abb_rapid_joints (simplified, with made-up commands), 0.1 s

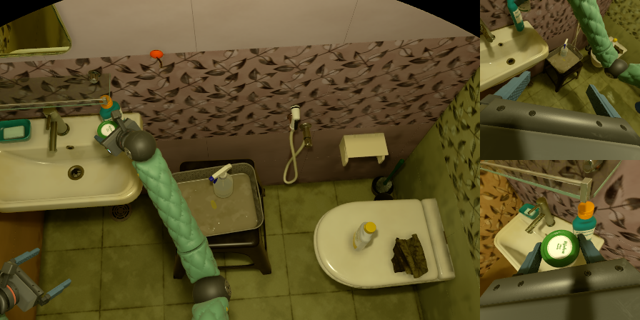R joints 48 8 -18 88 -139 77 -14, 1001 -43 1052, 60 55 -57, 67 -74 0, 67. L joints 32 11 -10 145 -133 116 3, 577 99 1118, 54 -54 -64, -74 -66 -7, 110. Torso joints 663. Camera 253 -341 2414, 40 -6 -91, -13 -99 1
T_ROB_R: MoveAbsJ [48.0,8.1,-18.4,88.2,-139.5,77.2,-14.3], v10, fine, tool0;
T_ROB_R: g_MoveTo 66.9;
T_ROB_L: MoveAbsJ [31.5,11.0,-10.0,145.0,-133.1,115.9,2.9], v10, fine, tool0;
T_ROB_L: g_MoveTo 110.0;
Set_torso [663.0];

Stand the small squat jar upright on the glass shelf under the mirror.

T_ROB_R: MoveAbsJ [51.8,5.4,-19.9,87.9,-144.7,79.3,-7.8], v400, fine, tool0;
T_ROB_R: g_MoveTo 62.0;
